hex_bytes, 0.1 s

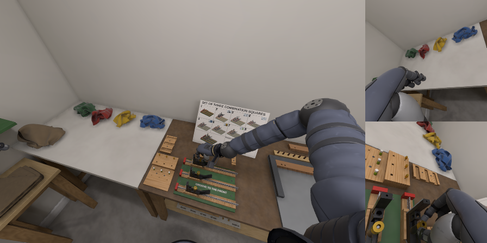R 103 664 409, -7 100 5, -72 -8 69, 3, tips 14 33 124, 17 58 125, 7 45 63, -10 42 56, -22 41 51. L -437 267 141, 0 100 0, 24 0 -97, 96, tips 15 12 123, 21 -106 124, 4 -106 125, -13 -107 122, -28 -104 102. Base. Camera 746, 0 68 74, 100 0 0

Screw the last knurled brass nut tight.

7F77FE8098087DAA89FFF800800800800800800800800800800800800800800800800800800800800800000800800800800800800800800800800800800800800800800800800
